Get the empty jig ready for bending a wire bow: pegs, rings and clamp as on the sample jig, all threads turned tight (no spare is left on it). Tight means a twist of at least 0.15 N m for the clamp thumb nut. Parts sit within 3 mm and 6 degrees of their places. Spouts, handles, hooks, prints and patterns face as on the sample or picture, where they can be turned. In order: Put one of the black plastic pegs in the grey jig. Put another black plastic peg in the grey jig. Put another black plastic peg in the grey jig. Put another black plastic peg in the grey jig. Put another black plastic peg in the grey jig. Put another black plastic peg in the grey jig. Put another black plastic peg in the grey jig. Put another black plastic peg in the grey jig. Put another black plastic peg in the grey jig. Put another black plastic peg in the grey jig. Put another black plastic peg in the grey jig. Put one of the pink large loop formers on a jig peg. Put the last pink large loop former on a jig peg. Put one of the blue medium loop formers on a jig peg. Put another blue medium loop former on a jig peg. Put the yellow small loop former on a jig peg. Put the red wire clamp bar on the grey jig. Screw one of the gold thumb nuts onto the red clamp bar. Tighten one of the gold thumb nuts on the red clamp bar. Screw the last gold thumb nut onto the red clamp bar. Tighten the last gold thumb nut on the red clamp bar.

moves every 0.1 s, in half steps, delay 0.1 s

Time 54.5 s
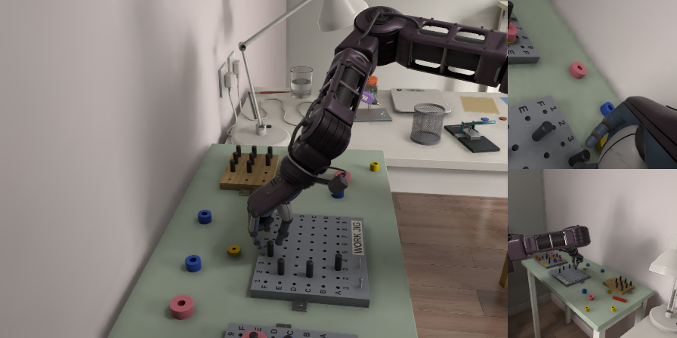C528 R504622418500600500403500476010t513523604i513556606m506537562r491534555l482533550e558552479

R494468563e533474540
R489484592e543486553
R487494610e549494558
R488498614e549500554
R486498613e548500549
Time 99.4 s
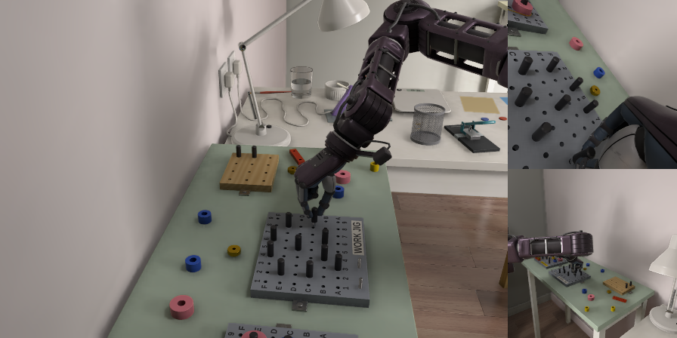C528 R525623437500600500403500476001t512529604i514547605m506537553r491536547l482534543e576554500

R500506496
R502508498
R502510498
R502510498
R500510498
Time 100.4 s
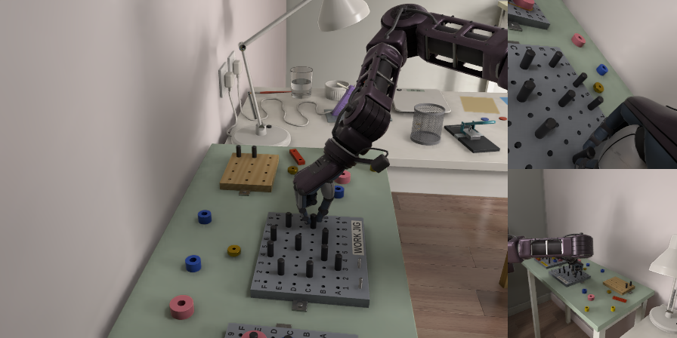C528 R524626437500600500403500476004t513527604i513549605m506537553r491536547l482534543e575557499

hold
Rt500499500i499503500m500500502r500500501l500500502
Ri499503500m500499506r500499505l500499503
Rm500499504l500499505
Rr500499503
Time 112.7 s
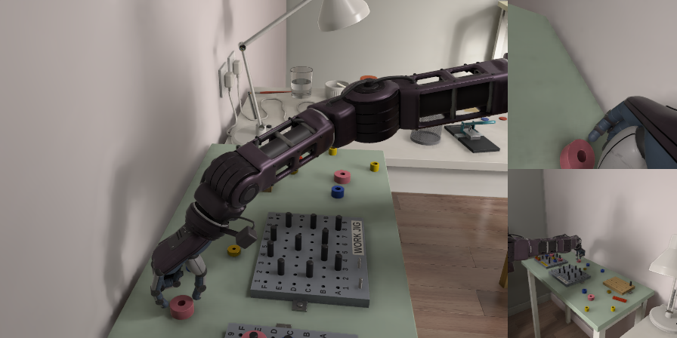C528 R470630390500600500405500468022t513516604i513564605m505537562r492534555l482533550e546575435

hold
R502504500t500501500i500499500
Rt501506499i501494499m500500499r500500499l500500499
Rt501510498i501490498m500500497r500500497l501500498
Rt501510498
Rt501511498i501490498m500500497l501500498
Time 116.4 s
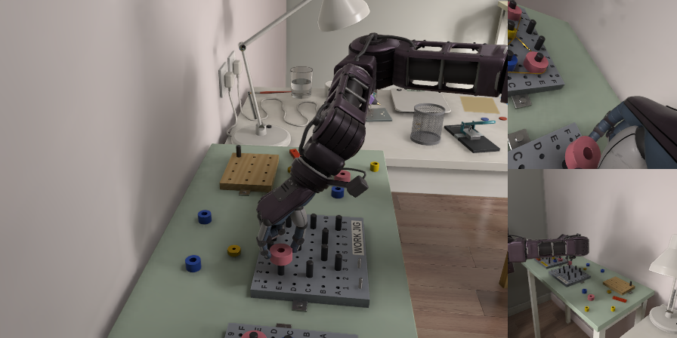C528 R508619405500600500405500468019t512518604i513561604m505538553r492535547l482535543e555565476

R500510498
R502512498
R502510498
R502508498
R500510498
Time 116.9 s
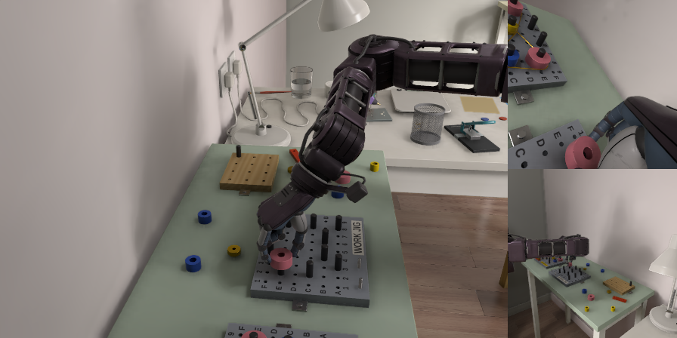C528 R508622405500600500405500468019t512518604i513561604m505538553r492535547l482535543e555566476

R500510498
R502510498
R502510498
R502510498
R502510498
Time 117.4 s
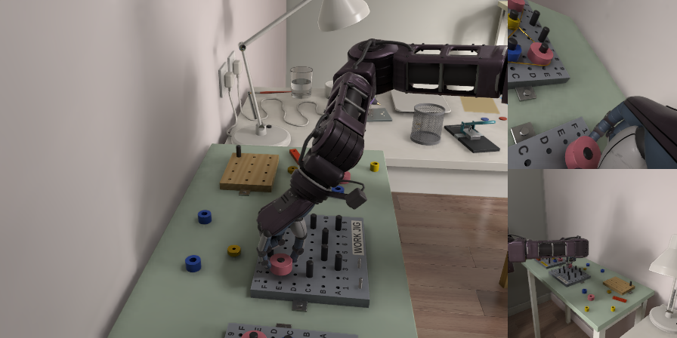C528 R508625405500600500405500468019t512518604i513561604m505538553r492535547l482535543e555568475

R502510498
R502510498
R502508498t501505499i501495499
Rt500501500i500499500
R502502498t500498500i500502500
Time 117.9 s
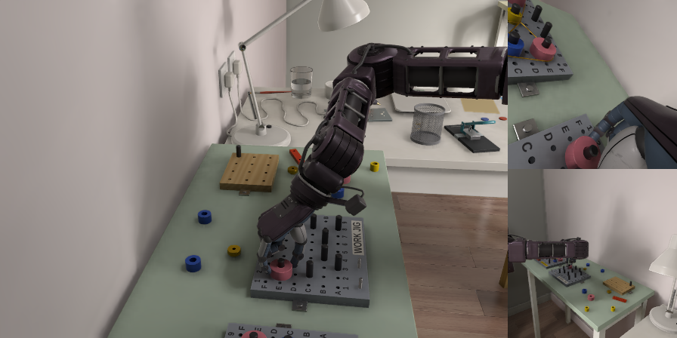C528 R508627405500600500405500468020t513517604i513562605m505538553r492535547l482535543e555569475

Rt500497500i500503500
Rt500497500
Ri500502500
Rt500497500m500499504r500499503l500499502
Rm500500505l500498504
Ri500501501m500500505r500498504l501498504
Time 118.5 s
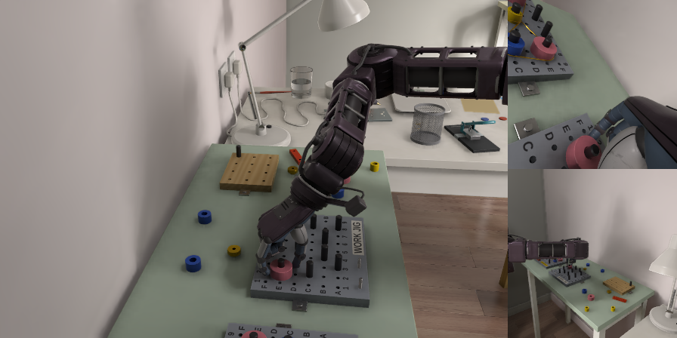C528 R509627405500600500405500468025t512513604i513565605m505537556r492534549l482534545e555570475

Rm500500505r500499505l500500502
Rt500499501m500499504l500500501
Ri500501500m500499503r500501503l500500501
Rm500500502r500500502
R500496498r500500501l500500501
R500480498l500500501
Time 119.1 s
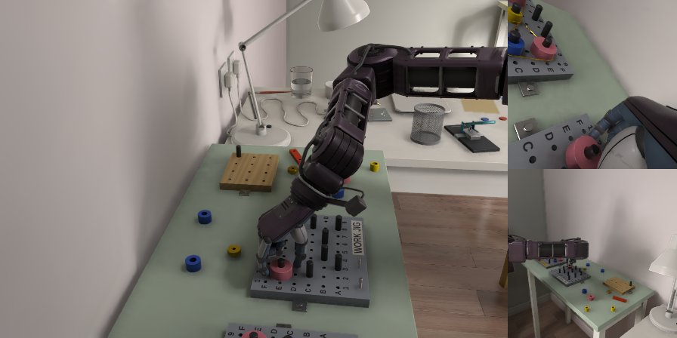C528 R508627405500600500405500468027t512512605i513567605m505536562r492534555l482533548e555570475

R502464500t500498500i500502500l500500501
R507452505l501500501
R510450517i500502500l501500501
R524462545e526470547
R536478576l500500501
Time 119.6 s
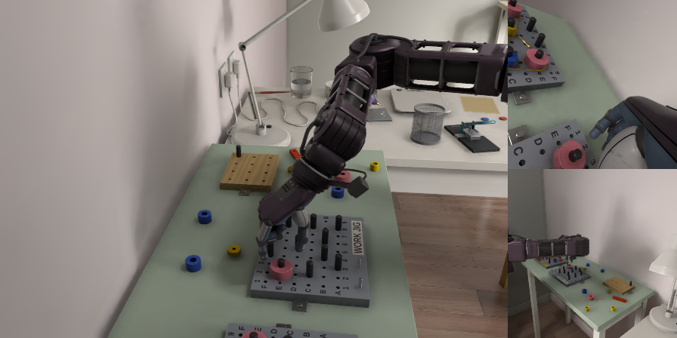C528 R510618408500600500405500468030t512510605i513569605m505537562r492534555l482533549e558563480

R546492597
R549498603
R549500601
R549498601
R548498599
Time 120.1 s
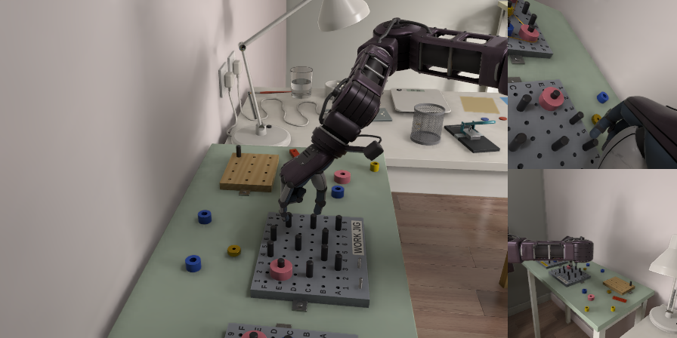C528 R521616432500600499405500468030t512510605i513569605m505537562r492534555l482533550e578563501

R547498601
R547500601
R547500603
R549500601
R549500601
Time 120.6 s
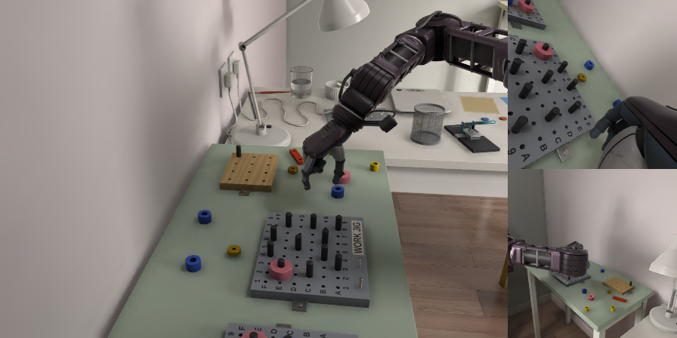C528 R532616458500600500405500468030t512510605i513569605m505537562r492534555l482533550e605563514

R547500601
R547500601
R544508593
R538520582
R525534553
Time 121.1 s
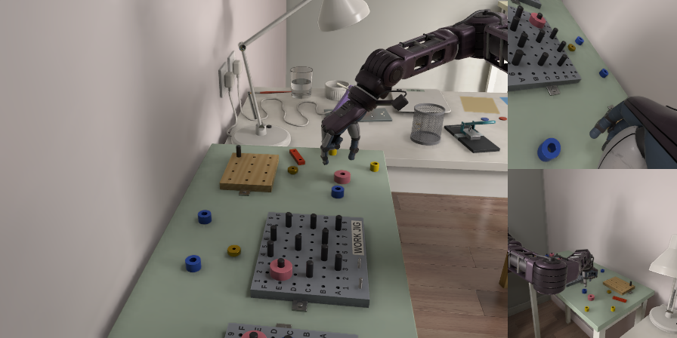C528 R544617483500600499405500468030t512510605i513569605m505537562r492534555l482533550e629564516

R511540525
R502528504
hold
hold
R500500498
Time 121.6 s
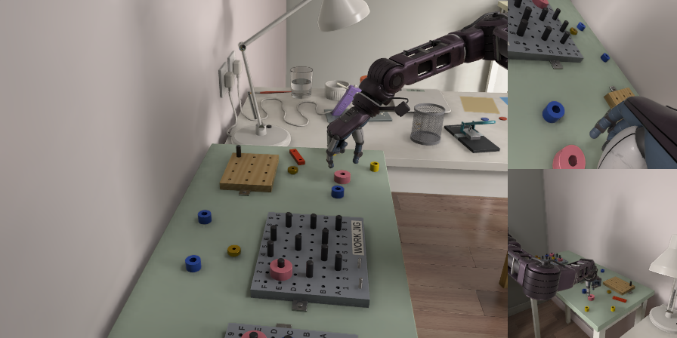C528 R547623489500600500405500468030t512510605i513569605m505537562r492534555l482533550e630564515

hold
R498510498t500503500i500497500
R498526498t501508499i501492499m500500498r500500499l500500499
R500536498t500503500i500497500m499500500r500501500l501500500
R500538500t500499500i500501500m500500501r500500501l500500501
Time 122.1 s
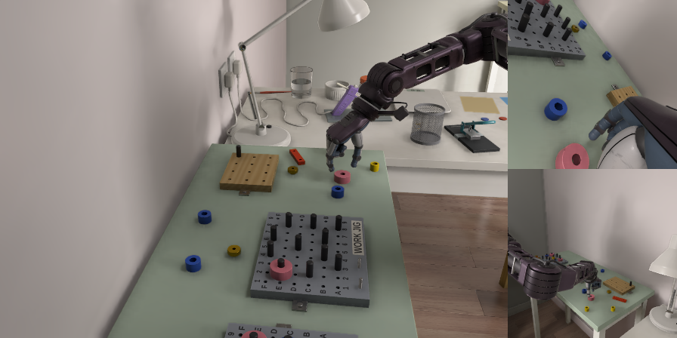C528 R546627489500600500405500468024t513514604i513564605m505537561r492534555l482533550e629565516

R500526498t500504500i500496500m500500501r500500501l500500501
R500516498t500504500i500495500
Rt500505500
Rt500501500i500501500
Rt500505499i500496499r500500499l500500499
Rt501509498i501491498m500500497r500500498l500500498
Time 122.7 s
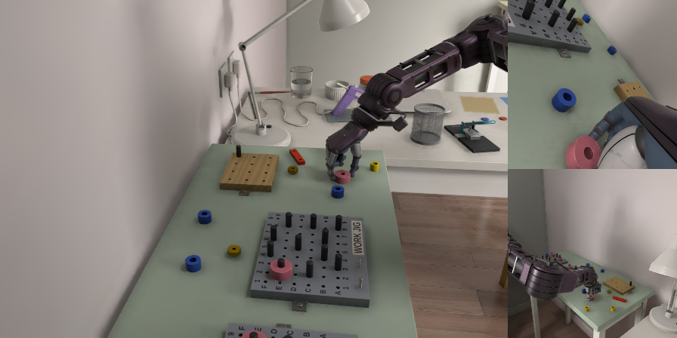C528 R546632489500600500405500468019t513518604i513561605m505537562r492534555l482533550e628565516

Rt501511498i501488498r500500497l501500498
Rl501500498
Rt500511498i501488498m500500497r500500498l501501498
R500496498r500500498
R500480498m500500497r500500498l500500498
R500458496t501512498m500500497r500500498l500500498
R495438491
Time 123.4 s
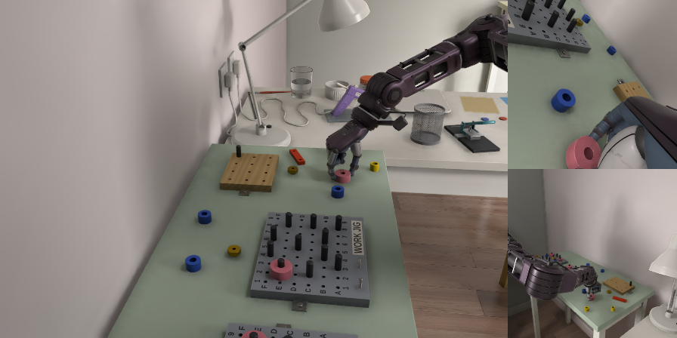C528 R546629489500600500405500468018t512518604i513560605m505537557r492534551l482533546e629565516

R487428479m500500498r500500498l500500498
R470440455
R455464429m500501498r500501498l500501498
R443484410
R438496405
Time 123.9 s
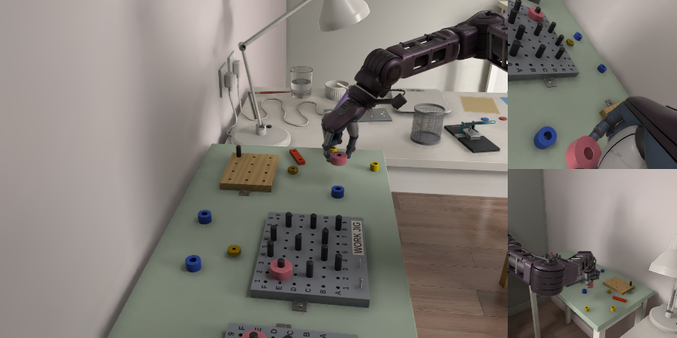C528 R540616479500600500405500468018t512518605i513560605m505537554r492534549l482534544e618564516

R438500403e391496485
R438500403r499501499l500501499
R438498403
R438500403
R440500405
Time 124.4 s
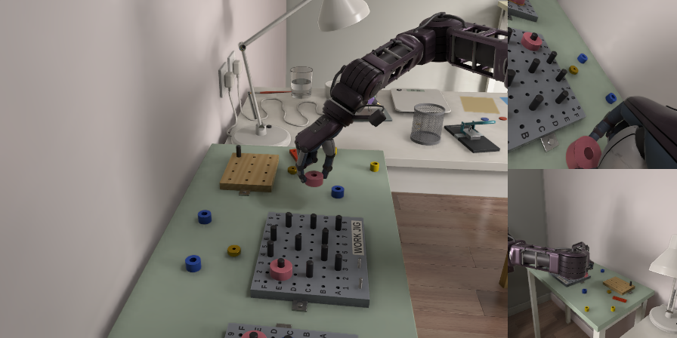C528 R524616455500600500405500468018t512518605i513560605m505538553r491535547l482535542e590564509

R445504414
R462512436
R480520464e465508474
R492514485
hold
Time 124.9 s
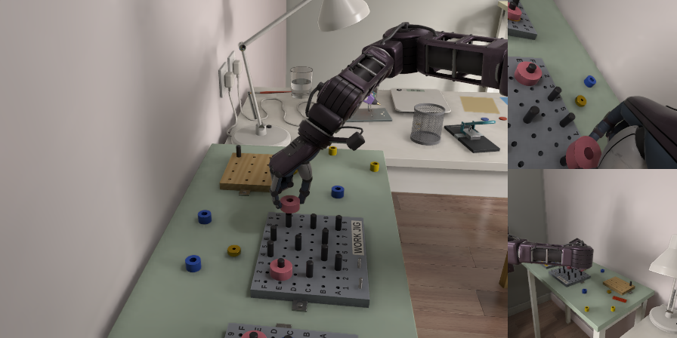C528 R514619439501600500405501468018t512518605i513560605m505538553r491535547l482535542e576566500

R502500498
hold
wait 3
R502502498
R502508498
R500510498
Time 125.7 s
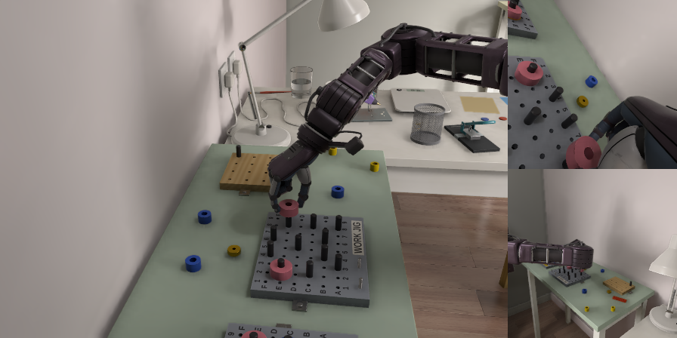C528 R514620439500600500405500468018t512518605i513560605m505538553r491535547l482535542e576566500

R500510498
R502510498
R502510498
R502510498
R500510498
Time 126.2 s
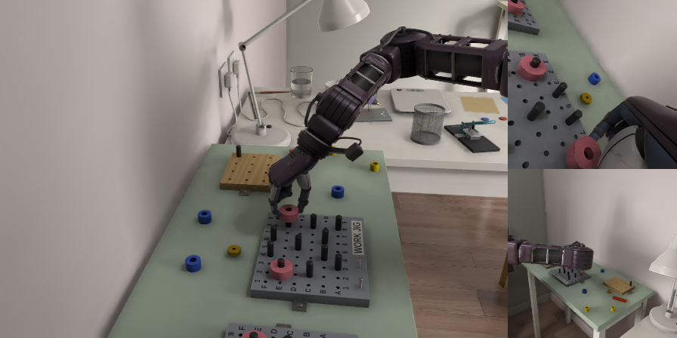C528 R514623439500600500405500468018t512518605i513560605m505538553r491535547l482535542e576568500

R500510498
R502510498
R502510498
R502510498
R500510500
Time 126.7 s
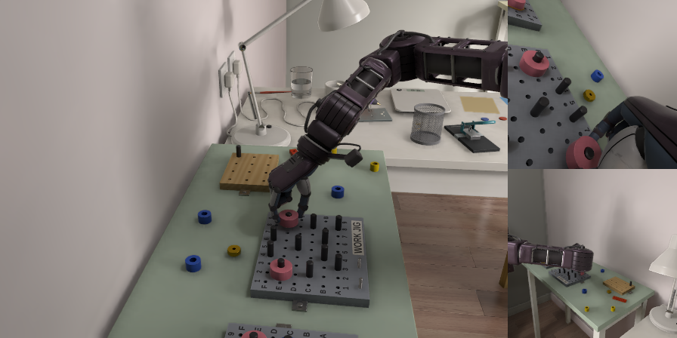C528 R513626439500600500405500468018t512518605i513560605m505538553r491535547l482535542e576570500

R502510498
R502506498t501506499i501494499
R502504498t499500500i500499500
Rt500498500i500502500
Rt500496500i500504500
